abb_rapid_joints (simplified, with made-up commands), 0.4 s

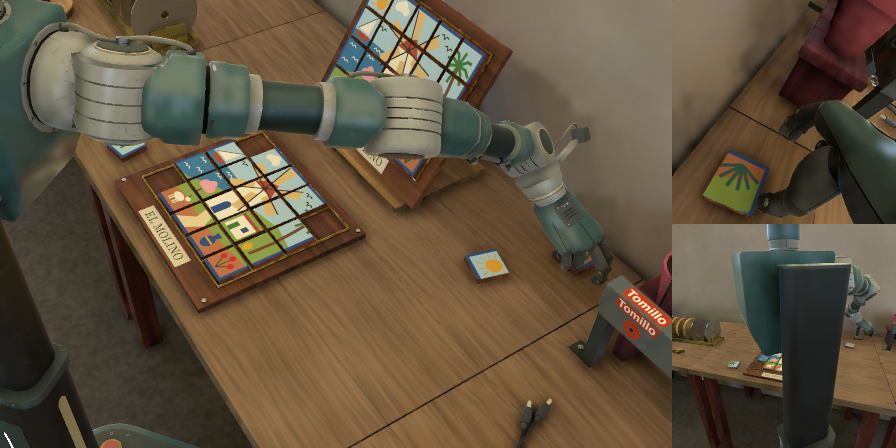R joints 67 62 -115 40 -109 59 -50, 416 -735 865, 13 -17 -98, -60 -80 6, 71, tips 15 4 125, 24 90 126, 7 90 125, -10 40 66, -21 39 60. Torso joints 807. Base. Camera -566 -641 1848, 67 23 -71, 33 -95 1
MoveAbsJ [67.1,61.9,-115.2,39.7,-109.1,59.1,-49.8], v10, fine, tool0;
g_MoveTo 71.1;
Set_thumb [15.3,3.7,124.6];
Set_index [23.6,89.6,125.5];
Set_middle [6.5,90.0,125.3];
Set_ring [-9.6,40.5,66.1];
Set_little [-21.1,38.9,59.5];
Set_torso [806.6];
Set_base [0.0,0.0,0.0];

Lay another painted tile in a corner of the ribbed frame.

MoveAbsJ [60.6,56.4,-115.0,28.9,-109.2,52.2,-46.2], v150, fine, tool0;
Set_thumb [15.3,3.5,124.7];
Set_index [23.5,89.8,125.5];
Set_middle [6.5,89.6,125.4];
Set_ring [-9.7,40.5,65.9];
Set_little [-21.3,39.3,59.1];
Set_base [0.0,-0.1,0.0];
